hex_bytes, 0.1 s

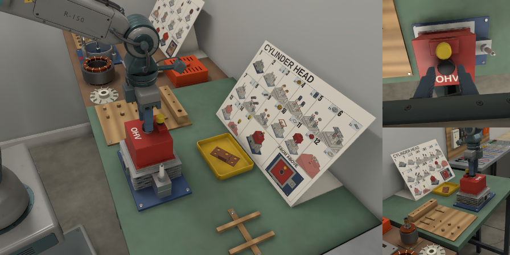R -89 475 560, 1 100 0, 41 0 -91, 36. Base. Camera 1454, 3 66 75, 100 -5 0

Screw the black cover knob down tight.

7E77FD73A800800800AC0800800800
